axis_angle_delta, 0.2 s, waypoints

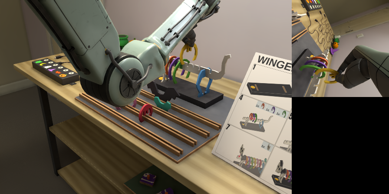R 627 399 207, 53 29 -80, -19 96 22, 0, tips 19 48 148, 22 65 150, 8 54 76, -14 52 67. Base. Camera 108 -402 464, 36 82 -44, 91 -41 -1

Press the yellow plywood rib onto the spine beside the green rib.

position: 0.2 0.3 -2.4; rotation: 0.01 0.04 1.00 1.3; gripper: 0.1; thumb: 0.4 3.0 -1.4; index: 0.6 -3.0 -1.6; middle: 0.0 -0.1 0.0; ring: 0.0 0.0 0.0
base: 0.0 0.0 0.0
